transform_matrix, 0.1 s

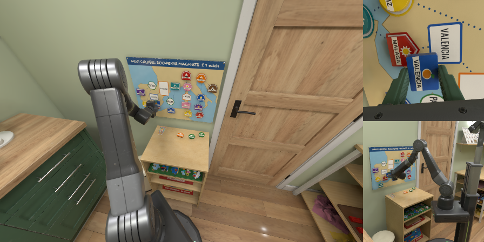R 614 -409 259, 65 -73 -21, 12 -17 98, 41. Base. Head -40 40. Camera -103 -56 742, 59 -49 -64, -64 -77 0
matrix: 0.753 0.125 0.646 0.614 0.658 -0.166 -0.734 -0.409 0.016 0.978 -0.207 0.259; gripper: 0.041
base: 0.000 0.000 0.000
head: -0.699 0.694

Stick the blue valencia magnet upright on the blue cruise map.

matrix: 0.763 0.028 0.646 0.645 0.646 -0.042 -0.762 -0.404 0.006 0.999 -0.050 0.286; gripper: 0.031
